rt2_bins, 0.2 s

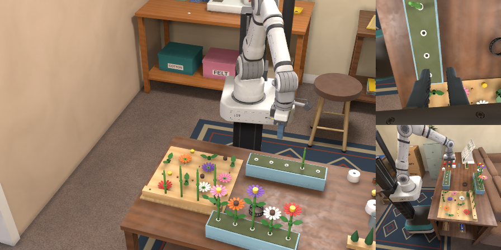R 531 149 248, -1 1 -100, 99 -16 -1, 21. Base. Camera 1943 80 1279, -80 -16 -58, -18 98 -3

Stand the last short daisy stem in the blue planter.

0 137 91 125 128 128 128 206 128 128 128
